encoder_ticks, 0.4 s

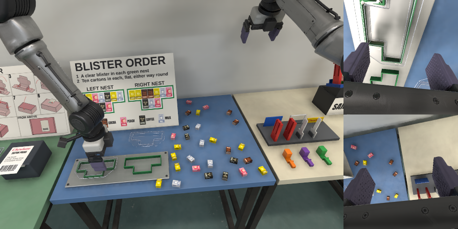R joints -24 3 -23 138 -15 -94 17, 269 -135 323, 37 0 -93, 0 -100 0, 94. L joints 7 62 -106 87 -18 -26 22, -1 451 52, 0 0 -100, 100 -2 0, 91. Torso joints 672. Base. Camera -456 207 576, 78 0 -63, -6 -100 -6
1775,2079,1784,3619,1880,980,2244,94,2123,2758,841,3041,1846,1750,2304,91,672,0,0,2048

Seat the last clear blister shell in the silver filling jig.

1775,2079,1784,3619,1880,980,2244,94,2250,2692,762,3117,2014,1641,2187,91,672,0,0,2048
